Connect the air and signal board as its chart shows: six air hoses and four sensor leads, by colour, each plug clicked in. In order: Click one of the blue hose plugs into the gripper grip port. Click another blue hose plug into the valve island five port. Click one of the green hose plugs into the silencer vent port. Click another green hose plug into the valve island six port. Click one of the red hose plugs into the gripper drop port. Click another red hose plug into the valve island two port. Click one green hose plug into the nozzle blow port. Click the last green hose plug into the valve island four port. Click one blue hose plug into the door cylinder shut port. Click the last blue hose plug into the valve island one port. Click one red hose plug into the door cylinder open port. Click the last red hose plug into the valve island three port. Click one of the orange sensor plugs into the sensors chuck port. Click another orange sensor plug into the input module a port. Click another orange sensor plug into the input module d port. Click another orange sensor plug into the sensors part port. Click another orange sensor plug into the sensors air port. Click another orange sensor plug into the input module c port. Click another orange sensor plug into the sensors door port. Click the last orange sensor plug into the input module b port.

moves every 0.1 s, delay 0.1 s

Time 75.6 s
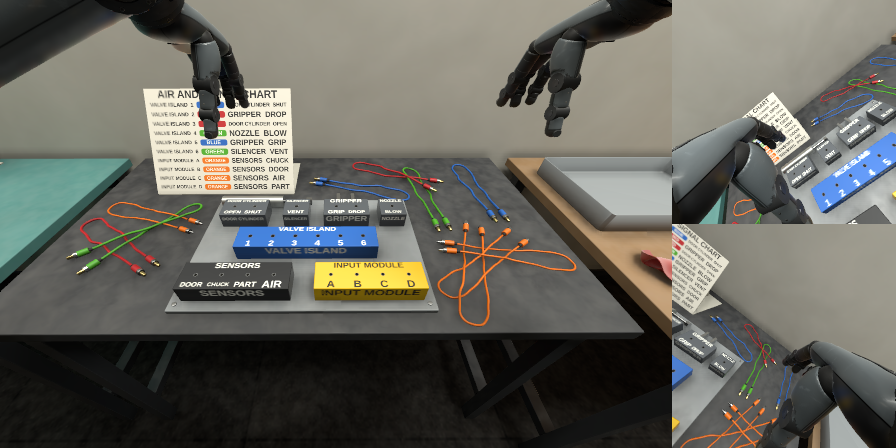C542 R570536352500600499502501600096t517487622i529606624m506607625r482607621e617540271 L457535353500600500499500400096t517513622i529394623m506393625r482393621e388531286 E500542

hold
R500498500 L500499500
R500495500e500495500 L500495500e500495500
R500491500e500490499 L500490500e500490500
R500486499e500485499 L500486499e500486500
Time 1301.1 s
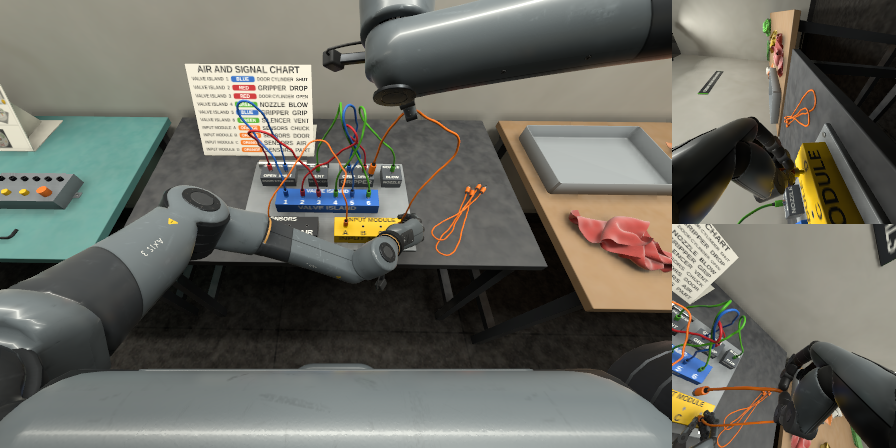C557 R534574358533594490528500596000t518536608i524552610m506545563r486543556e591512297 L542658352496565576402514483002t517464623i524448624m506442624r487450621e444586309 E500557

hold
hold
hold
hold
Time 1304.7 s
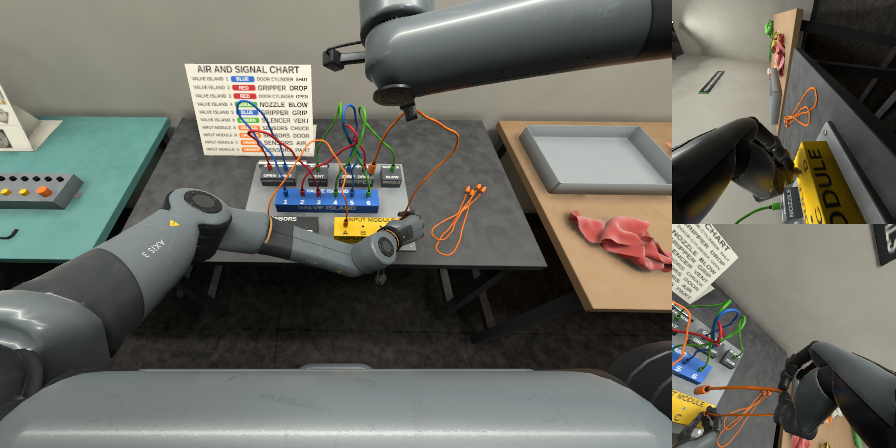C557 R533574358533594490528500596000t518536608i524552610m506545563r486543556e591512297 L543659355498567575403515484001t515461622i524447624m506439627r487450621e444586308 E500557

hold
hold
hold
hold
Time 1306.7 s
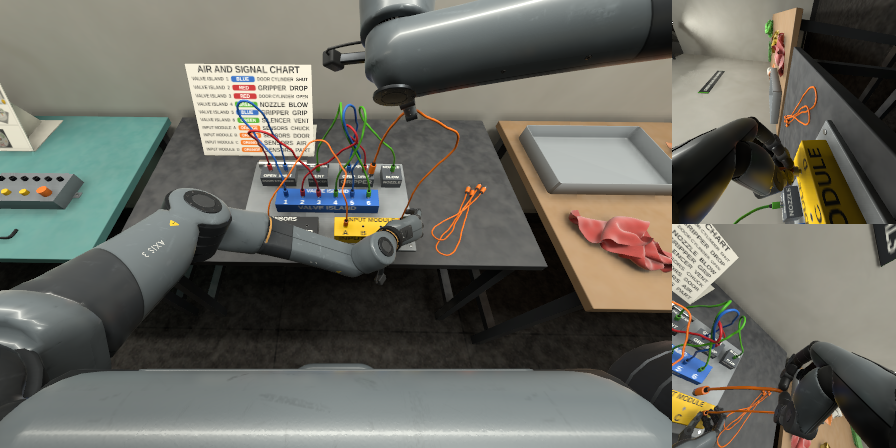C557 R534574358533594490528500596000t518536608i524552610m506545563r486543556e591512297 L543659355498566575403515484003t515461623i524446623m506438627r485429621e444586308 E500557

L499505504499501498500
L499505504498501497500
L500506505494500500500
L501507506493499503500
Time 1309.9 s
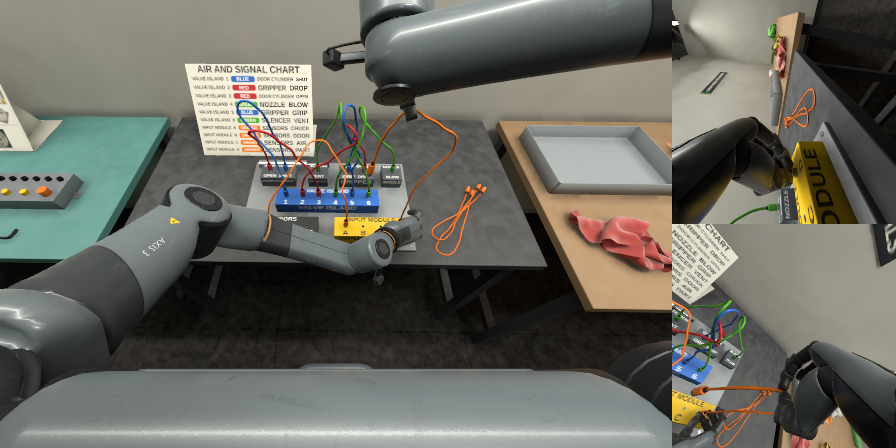C557 R534574358533594490528500596000t518536608i524552610m506545563r486543556e591512297 L543661355501567574403518485003t513462624i524447621m506437627r484419621e444585309 E500557

hold
hold
hold
hold
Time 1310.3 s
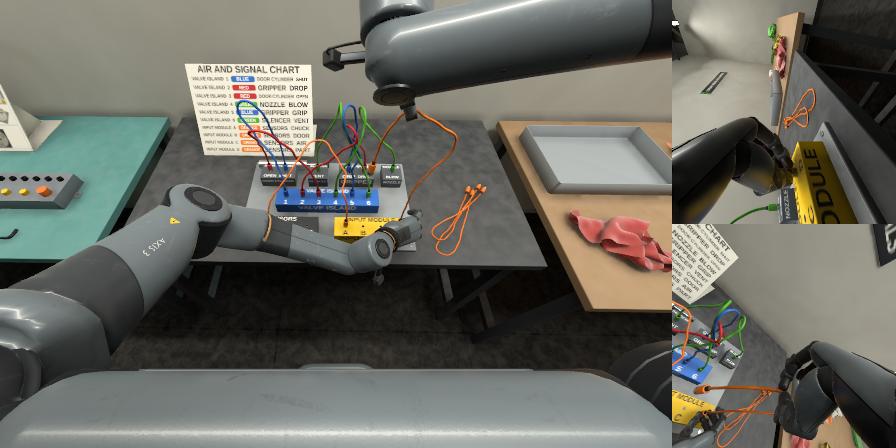C557 R534574358533594490528500596000t518536608i524552610m506545563r486543556e591512297 L543661355501567574403518485003t513462624i524447621m506437627r484419621e444585309 E500557

hold
hold
hold
hold
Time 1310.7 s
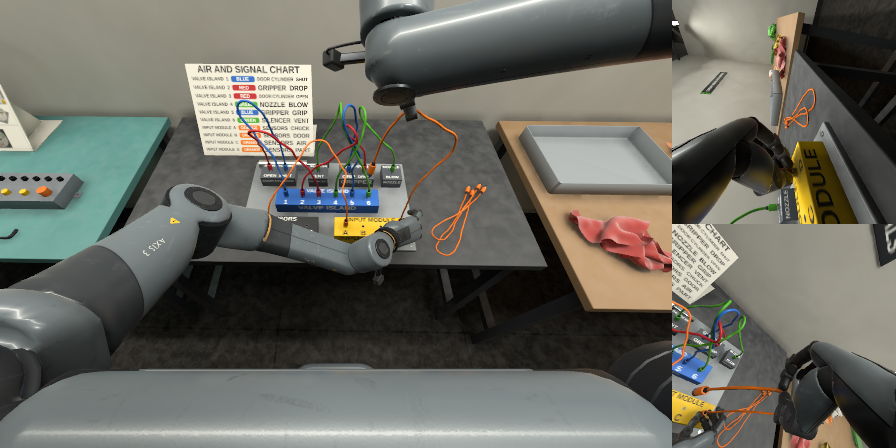C557 R534574358533594490528500596000t518536608i524552610m506545563r486543556e591512297 L543661355501567574403518485003t513462624i524447621m506437627r484419621e444585309 E500557

hold
hold
hold
hold
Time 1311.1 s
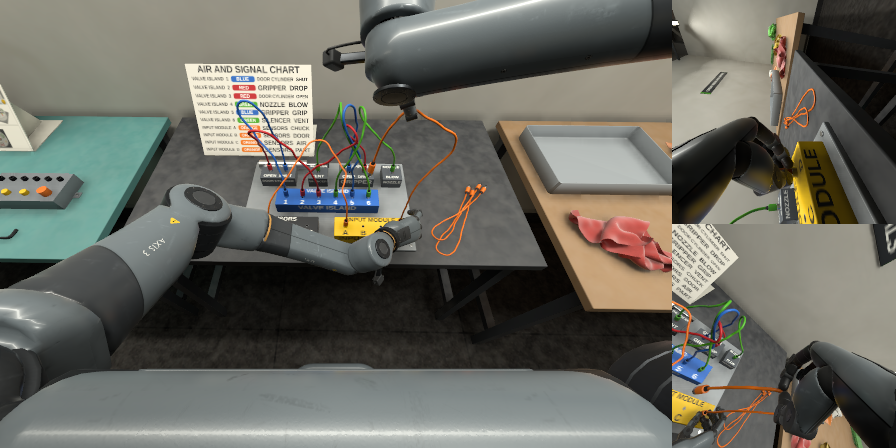C557 R534574358533594490528500596000t518536608i524552610m506545563r486543556e591512297 L543661355501567574403518485003t513462624i524447621m506437627r484419621e444585309 E500557

hold
hold
hold
hold
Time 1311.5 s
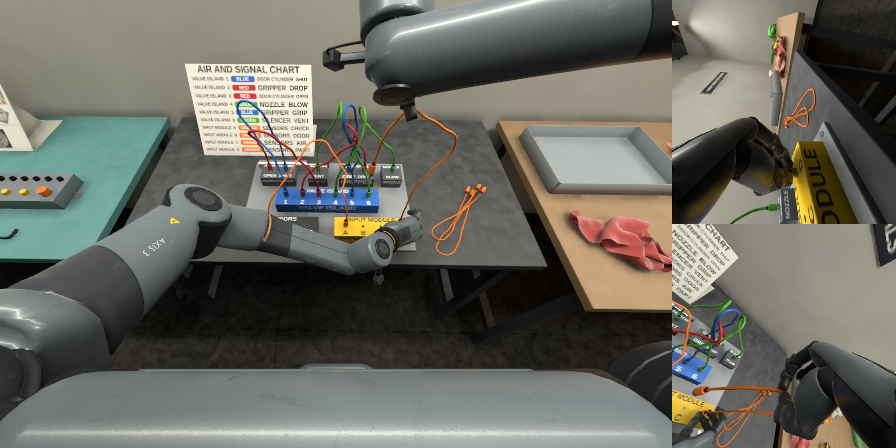C557 R534574358533594490528500596000t518536608i524552610m506545563r486543556e591512297 L543661355501567574403518485003t513462624i524447621m506437627r484419621e444585309 E500557

hold
hold
hold
hold
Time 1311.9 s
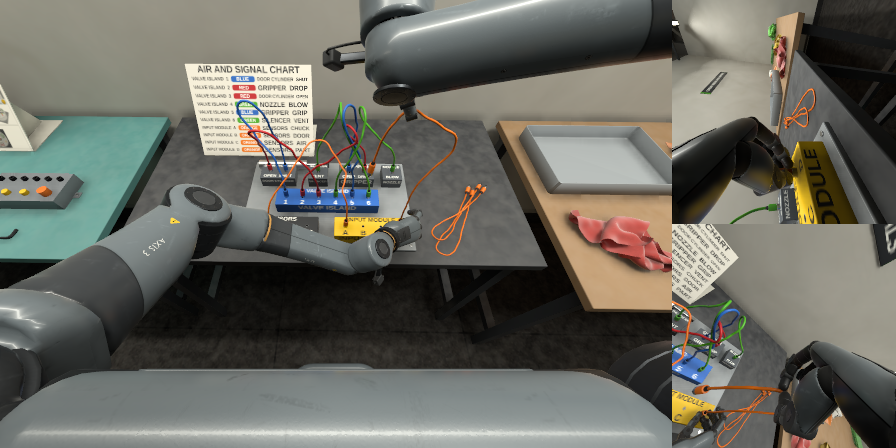C557 R534574358533594490528500596000t518536608i524552610m506545563r486543556e591512297 L543661355501567574403518485003t513462624i524447621m506437627r484419621e444585309 E500557

hold
hold
hold
hold
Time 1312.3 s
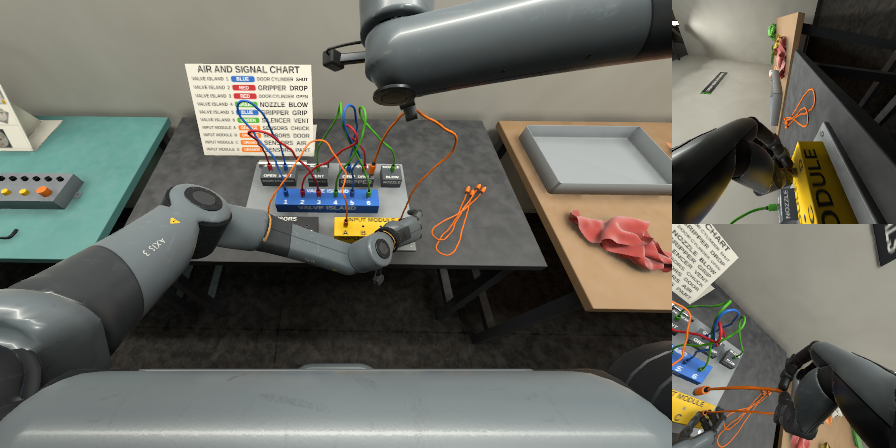C557 R534574358533594490528500596000t518536608i524552610m506545563r486543556e591512297 L543661355501567574403518485003t513462624i524447621m506437627r484419621e444585309 E500557

hold
L499502504t503490498i500502499m500508497
L498502504t500499500i500501500m500501500
L498502503t500501500i500499500m500499500r500499500
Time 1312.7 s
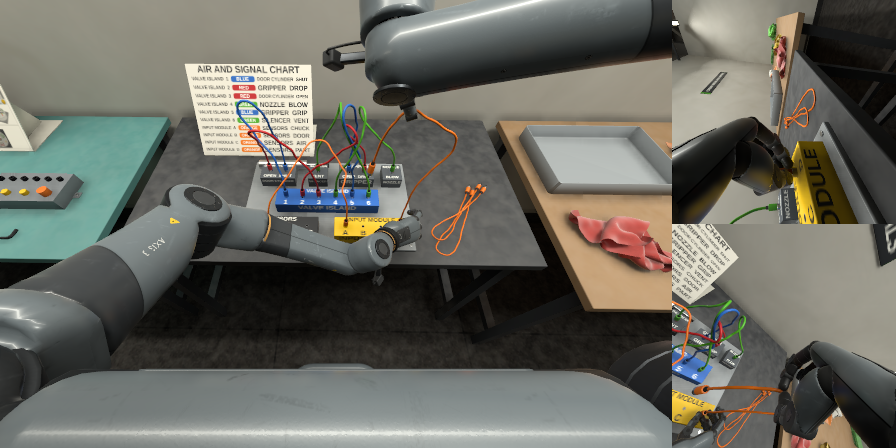C557 R533574358533594490528500596000t518536608i524552610m506545563r486543556e591512297 L543661354501567574403518485003t513462624i524447621m506437627r484419621e444585309 E500557

L499501502t500502499i500498500m500499499r500498500
L499498499t500502500i500497500m500499499r500497500
L499495494t500503500i500497500m500498499r500496500
L499491486t501511500i501489502m500494499r499492500e495494503
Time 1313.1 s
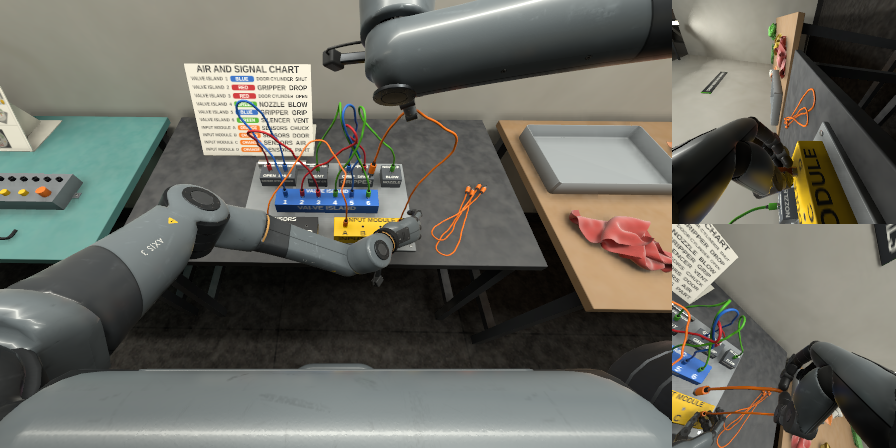C557 R533574358533594490528500596000t518536608i524552610m506545563r486543556e591512296 L542660353500567574403518484008t513464624i524444621m506434627r484417621e443585308 E500557

R498500499 L500488479t503510500i501488503m500495498r499494500e495492504
R491503498499497500500e493497503 L500486472m500498498r500497500e494494503
R483507499499494500500 L498485469t502503500i500496501m500502499r500502500e493496502
R478509500499493499500 L491485469500499500500i500500501r500504500e489496501
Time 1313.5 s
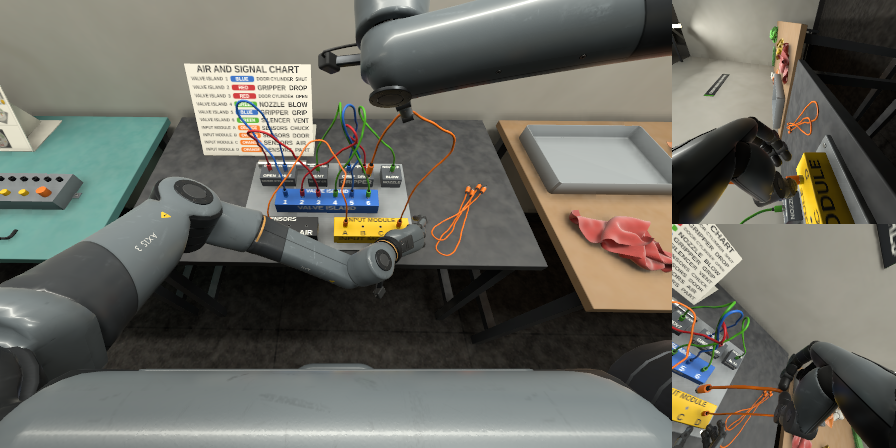C557 R531575357533594490525501597000t518536608i524552610m506545563r486543556e590511297 L542655343501567574403518485026t515474624i525432624m506430625r484410621e441583310 E500557

R476510499498493499500 L481486473499498501500t501500500i500501500r500504500e483495501
R470513499498491499500 L470488480499498501500r500504500e474492501
R462517498497488499500 L460489487499497502500r500504500e467488500
R460519498497487499500 L454489491498496502500r500505500e463485498
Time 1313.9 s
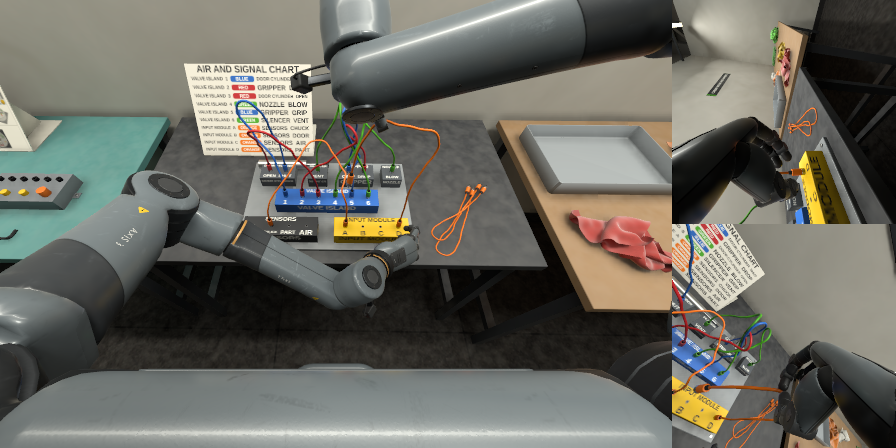C557 R519580357536593492513503599000t518536608i524552610m506545563r486543556e583512302 L532649333498568573403517482024t516474624i525433624m506432625r484415621e433580310 E500557

R460520497497486499500 L451490493498496502500r500505500e461483496
R463521496497486498500 L452494495498496502500r500505500e462485493
R466522496497487499500 L454497496499496502500r500505500e465486490
R468523495498487499500 L456501496499496502500r500505500e467488488
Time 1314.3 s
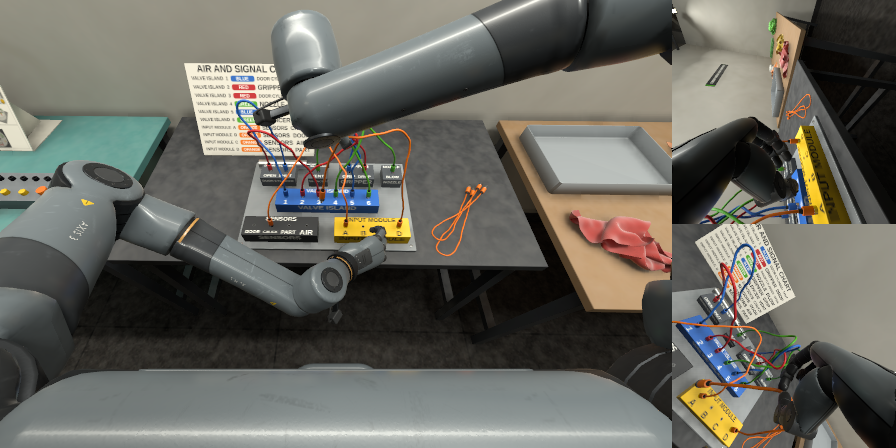C557 R502589356540592495492509599000t518536608i524552610m506545563r486543556e572516308 L511645330492570571404514476024t517474624i525433624m506432625r485421621e417573309 E500557

R470523495498486498500 L458504497498496502500r500505500e470488487
R472524494498486498500 L458506498498496503500r500504500
R473524494498487498500 L458505499498496503500r500504500
R474525494498487498500 L459506498498496502500r500504500e474488483
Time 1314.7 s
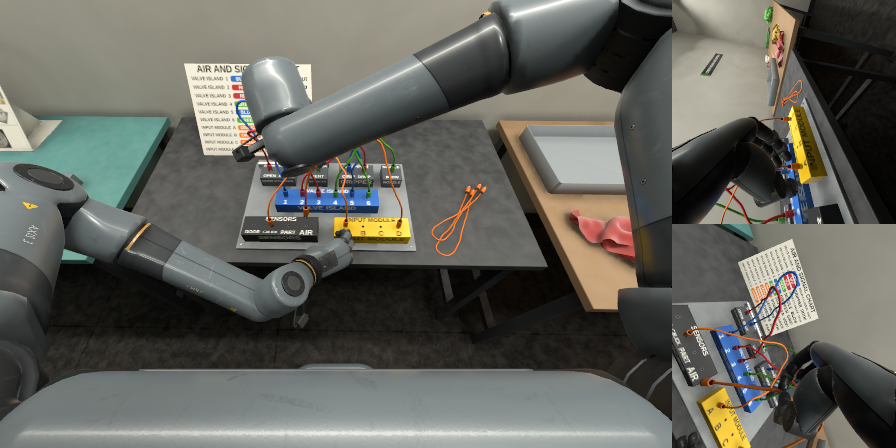C557 R489600354543590500473513595000t518536608i524552610m506545563r486543556e561521313 L492647328486572568405510470024t517474624i525433624m506432625r485427621e403568303 E500557

R475525494498487498500 L459506498498496502500r500505500e476486483
R478525494499489498500 L459506498498496502500e477486481
R481524495499491499500 L460505498498496502500e478487479
R484524496499492499500 L466504498499496502500e483489483
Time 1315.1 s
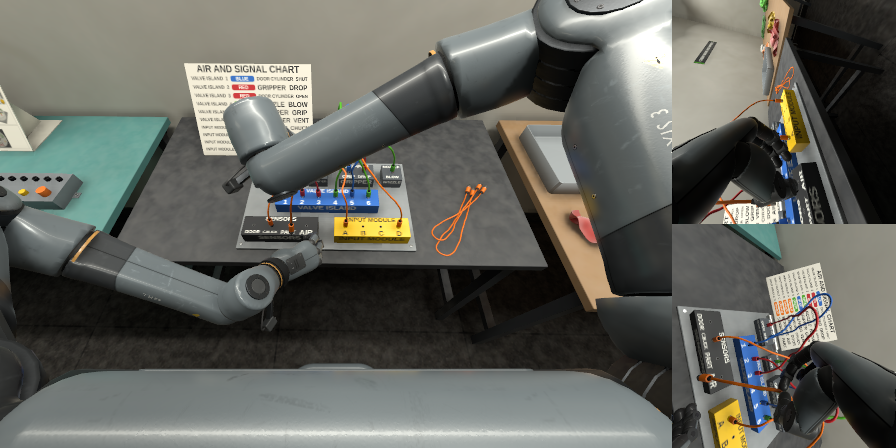C557 R479611352546588506457517589000t518536608i524552610m506545563r486543556e552527315 L474649327480573565407506465024t517474624i525433624m506432625r486432621e391562295 E500557

R488523497499493499500 L475504499499497501500
R492521499500495500500 L487502500
R495519501500497500500
R498515505
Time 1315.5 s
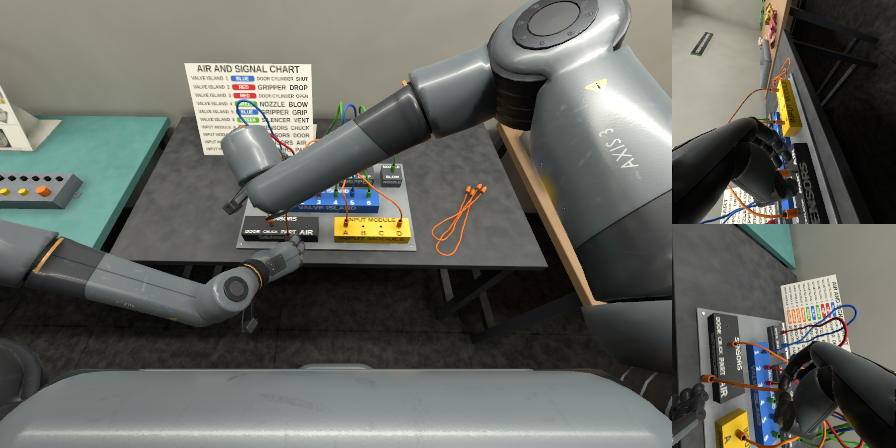C557 R474620351547588509449518584000t518536608i524552610m506545563r486543556e547533316 L465650327477574564408505461024t517474624i525433624m506432625r486432621e385558289 E500557

R500512508
R500509510
R500507512
R500504512e497502500
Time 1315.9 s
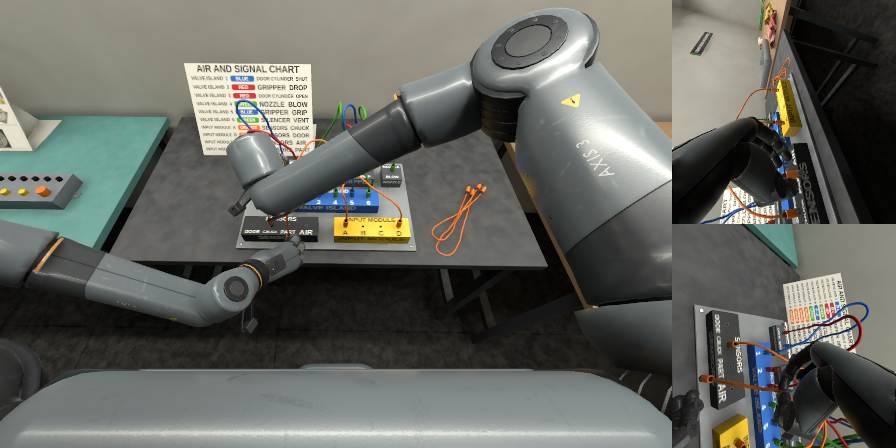C557 R473625355547588509449519584000t518536608i524552610m506545563r486543556e545537317 L465650327477574564408505461024t517474624i525433624m506432625r486432621e385558289 E500557

R501501512e497500500 L500500501
R501500511e498500500 L500499507
R500501509 L500497513
R500500507 L501496516
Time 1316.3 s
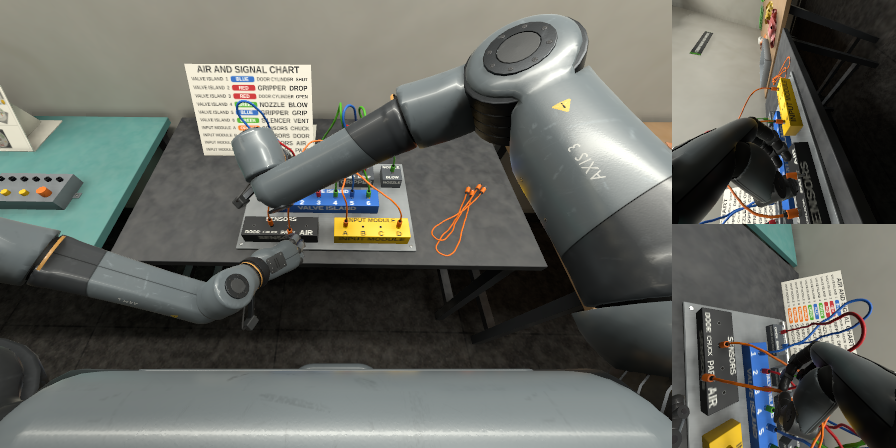C557 R474627360547588509449519584000t518536608i524552610m506545563r486543556e544538317 L465651329477574564408505461024t517474624i525433624m506432625r486432621e386558289 E500557

R500500505 L500496517
R500500503 L500497514
L500497510
L501498505
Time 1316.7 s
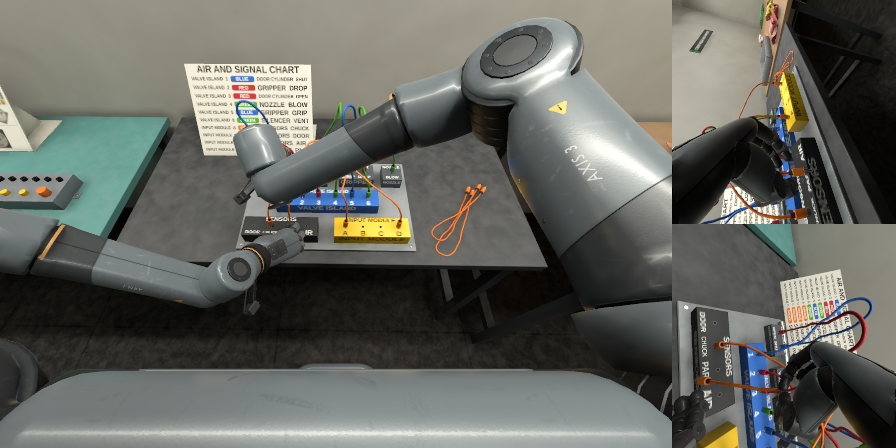C557 R474627362547588509449518584000t518536608i524552610m506545563r486543556e544539317 L465649336477574564408505461024t517474624i525433624m506432625r486432621e386556290 E500557

hold
L500500500
hold
L500501501
L503506508499500501500
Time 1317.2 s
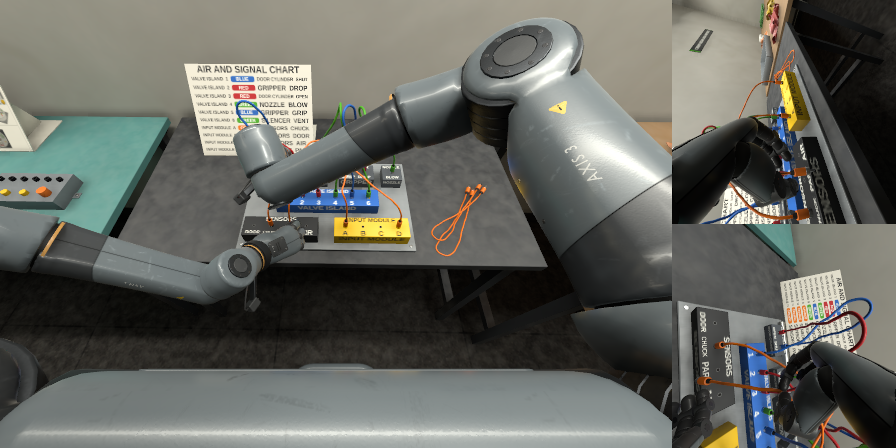C557 R474627362547588509449518584000t518536608i524552610m506545563r486543556e544539317 L465649337477574564408505461024t517474624i525433624m506432625r486432621e386556290 E500557

L507511515
L507511516499500501500e513505514
L505508512e510504510
L503504507
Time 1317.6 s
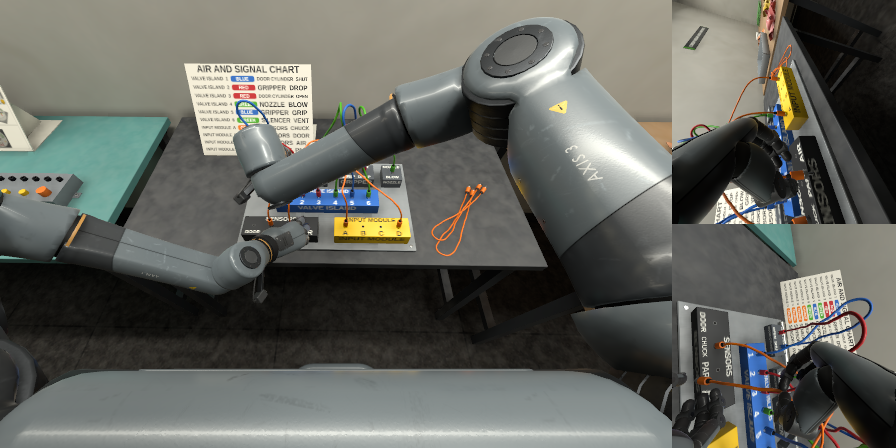C557 R474627362547588509449518584000t518536608i524552610m506545563r486543556e544539317 L467653342476574563408503461024t517474624i525433624m506432625r486432621e390558294 E500557

hold
hold
hold
hold
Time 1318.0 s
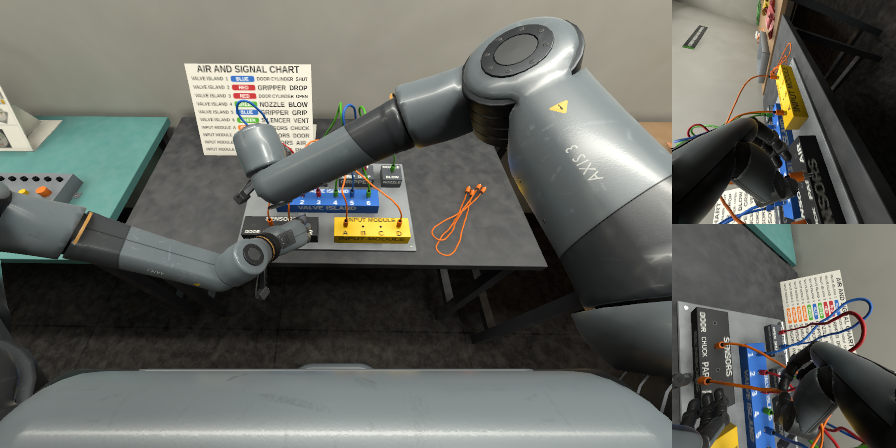C557 R474626362547588509449518584000t518536608i524552610m506545563r486543556e544539317 L468653344476574563408503461024t517474624i525433624m506432625r486432621e391558296 E500557

hold
L498503503498500501500
L497506505497500501500
L497508507496500500500
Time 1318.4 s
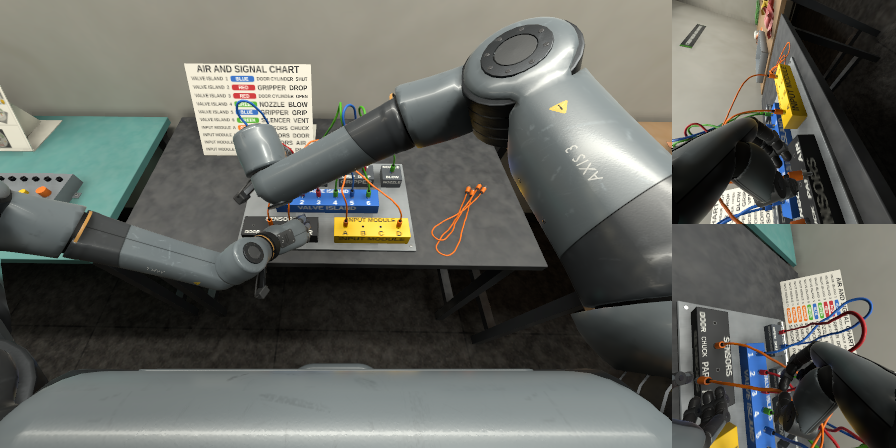C557 R474627362547588509449518584000t518536608i524552610m506545563r486543556e544539317 L467654344476575561408502461024t517474624i525433624m506432625r486432621e391558296 E500557

L497508507496500500500
L498506506497500500500
L498504504498500500500
L499502502
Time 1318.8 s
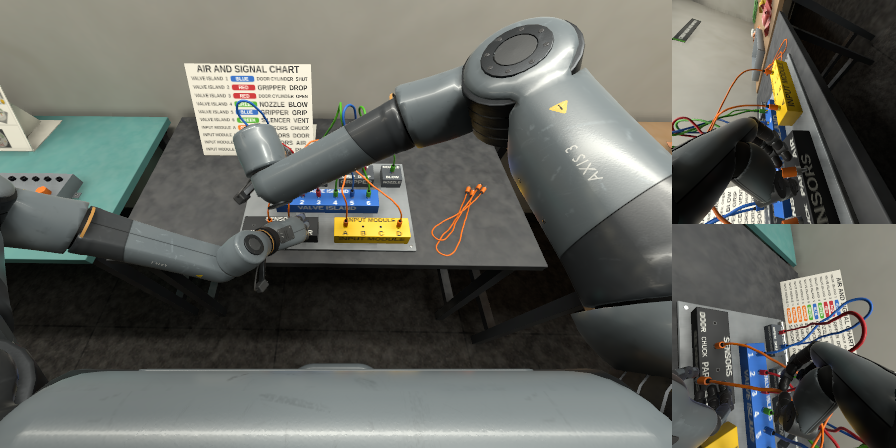C557 R474627362547588509449518584000t518536608i524552610m506545563r486543556e544539317 L466658347476578557408500461024t517474624i525433624m506432625r486432621e392558296 E500557

hold
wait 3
Lt500494500i500504501m500506500r500505500
hold
Lt500494500i500505500m500506500r500505500
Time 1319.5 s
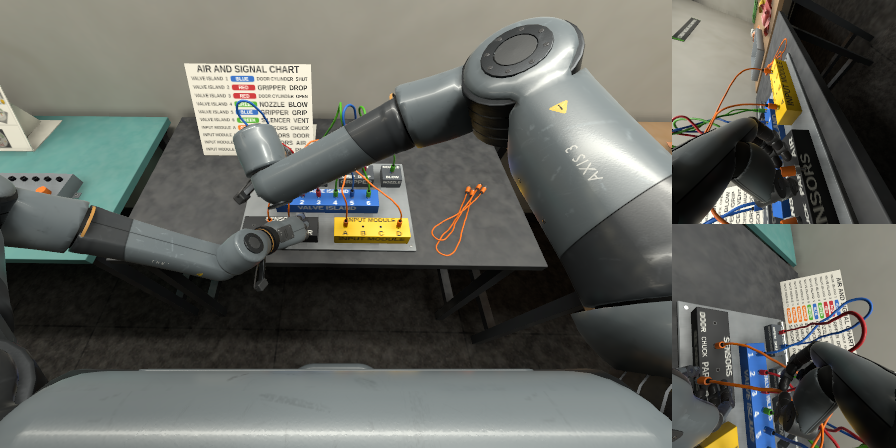C557 R474627362547588509449518584000t518536608i524552610m506545563r486543556e544539317 L466658347476578557408500461023t517473624i525434625m506433625r486433621e392559296 E500557

Lt500494500i499507500m500506500r500506500
Lt500495500i499507500m500506500r500505500
Lt500494500i499506500m500506500r501506500
Lt500499499i499508499m500501499r501506500
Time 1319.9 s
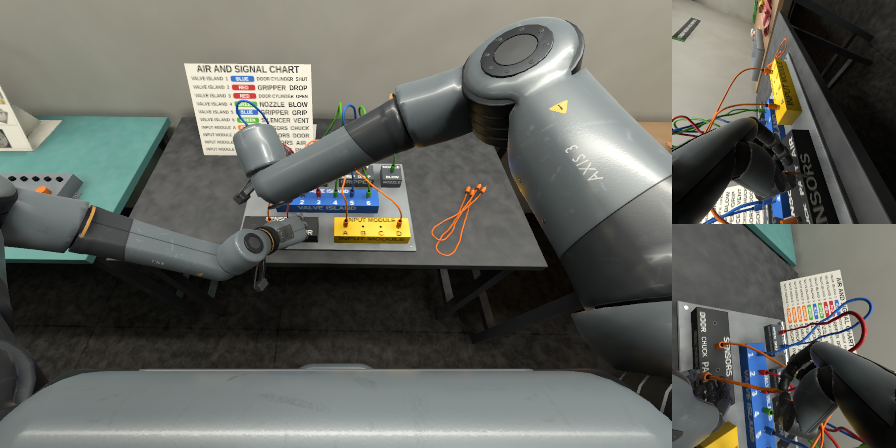C557 R474627362547588509449518584000t518536608i524552610m506545563r486543556e544539317 L466658347476578557408500461008t517466624i525441625m506441625r486440621e392559297 E500557

Lt501487496i499507497m500504498r501507500
Lt503476490i499512494m500508496
Lt504467483i499516491m500512494
Lt504470484r500503499
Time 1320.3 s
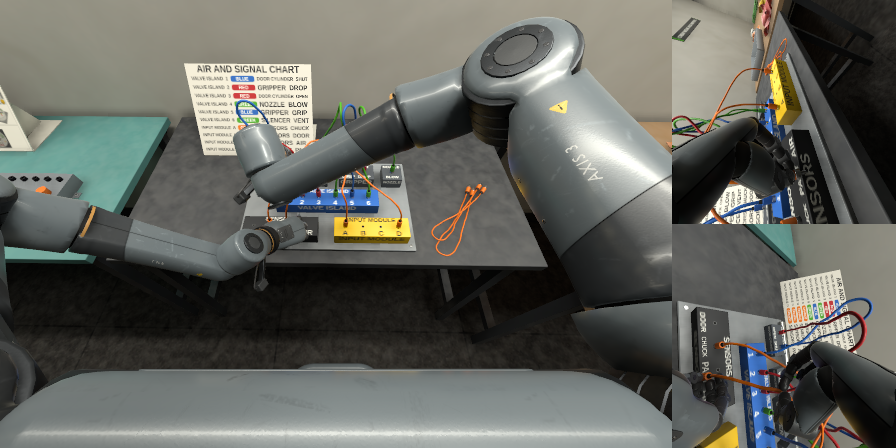C557 R474627362547588509449518584000t518536608i524552610m506545563r486543556e544539317 L466658347476578557408500461000t517460623i524449623m506442625r487447622e392559297 E500557

Lt505470484i499515493
hold
Lt506475487
Lt506475486i499517491m500507497r500501500
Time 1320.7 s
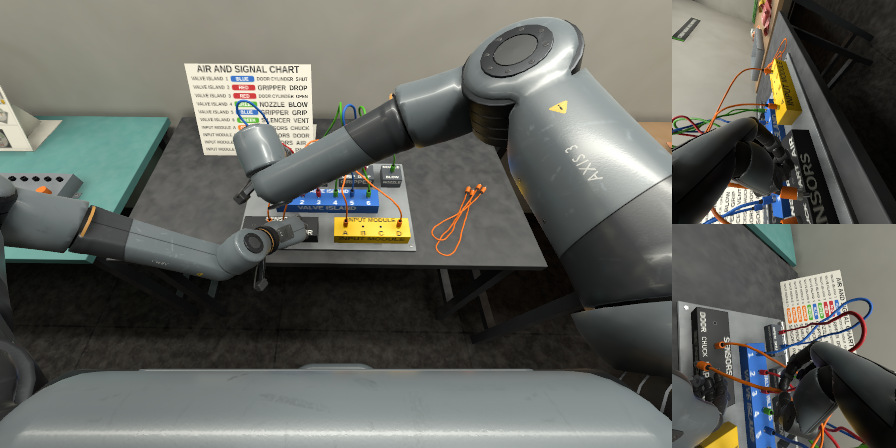C557 R474627362547588509449518584000t518536608i524552610m506545563r486543556e544539317 L466658347476578557408500461000t515454620i524448624m506447622r487450621e392558297 E500557

Lt506474485i499518491m500508497
Lt506473485i498519491
Lt507473484
Lm500508496
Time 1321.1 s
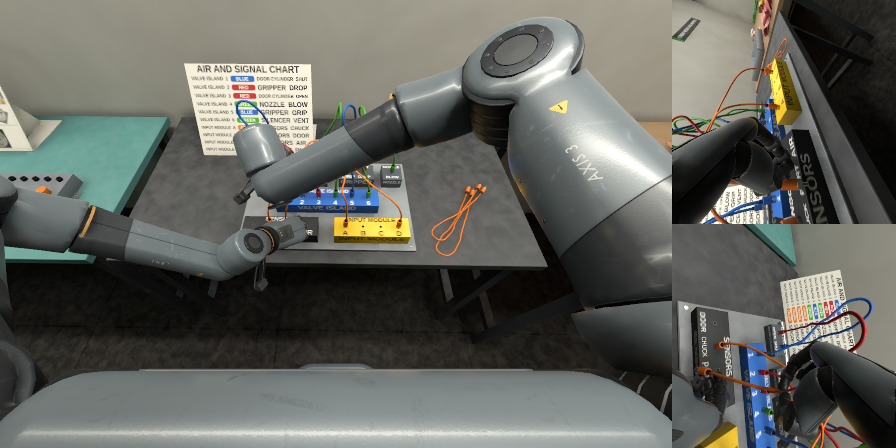C557 R474627362547588509449518584000t518536608i524552610m506545563r486543556e544539317 L466658347476578557408500461000t515454620i524448624m506447623r487451621e392559297 E500557

Lt507472484i498519490m500509495r500501500
Lm500509496
hold
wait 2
L501495496t506473485
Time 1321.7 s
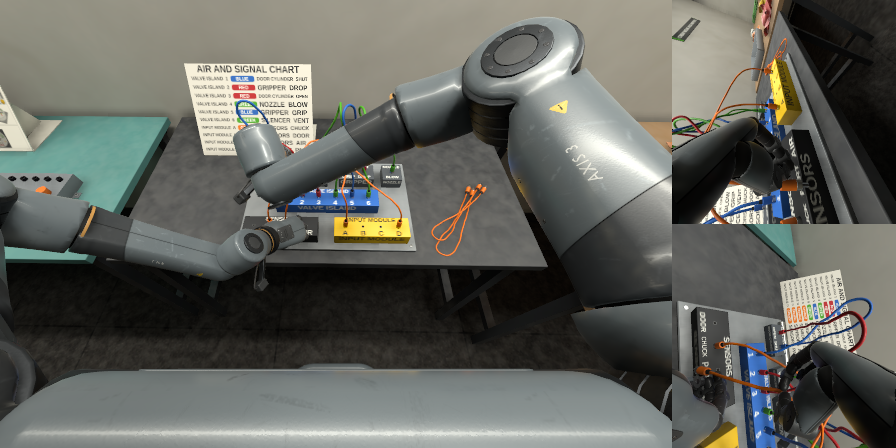C557 R474627362547588509449518584000t518536608i524552610m506545563r486543556e544539317 L466658347476578557408500461000t515454621i524449624m506447624r487451621e392559297 E500557

L503491491t505485493i499510495m500502498r500495501
L504489489t503506501i501494500m500492500r499486501
L503489490t502519503i501484501m500488501r498483500
R500502500 L502491492t501519503m500487501r499486500
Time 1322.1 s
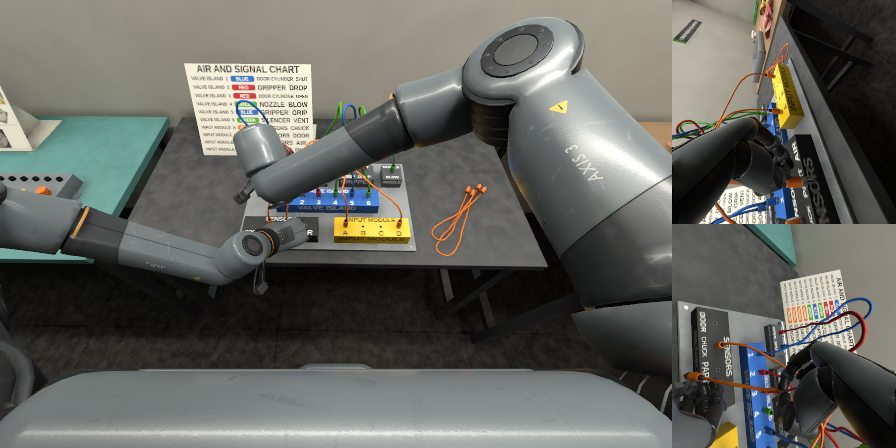C557 R474627362547588509449518584000t518536608i524552610m506545563r486543556e544539317 L467654344476578557408500461000t516456621i524446624m506444623r487443622e391557296 E500557

R500504500 L502494494
R500504500 L501497497r500497500
R500502500 Lt500502500
R500501500
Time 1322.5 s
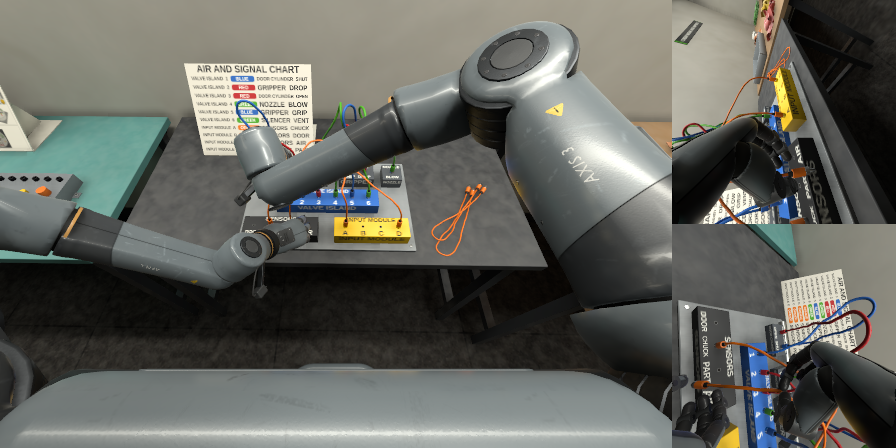C557 R474628362547588509449518584000t518536608i524552610m506545563r486543556e544540317 L467652342476578557408500461024t517473624i525433625m506433624r486433621e390555295 E500557

hold
hold
hold
L500504503498500499500
